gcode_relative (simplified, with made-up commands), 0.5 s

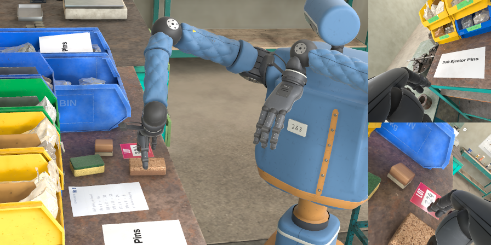R 414 -424 52, -1 0 -100, -76 -65 1, 93, tips 17 -9 123, 28 101 125, 6 102 125, -18 102 121. L 432 -14 274, 0 0 -100, -100 0 0, 96, tips 17 13 122, 29 -106 123, 6 -107 125, -18 -107 121. Camera 1766 528 980, -77 -46 -44, -54 84 6

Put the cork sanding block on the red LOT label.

T1 G91 G1 X-0.1 Y2.6 Z-32.1 A0.0 B0.0 C0.0 S66.1
T1 M100 (thumb) 0.0 15.5 0.2
T1 M100 (index) -1.8 -13.6 -0.7
T1 M100 (middle) 0.0 -16.6 -0.6
T1 M100 (ring) 1.6 -16.0 0.0
T2 G91 G1 X0.0 Y0.1 Z0.0
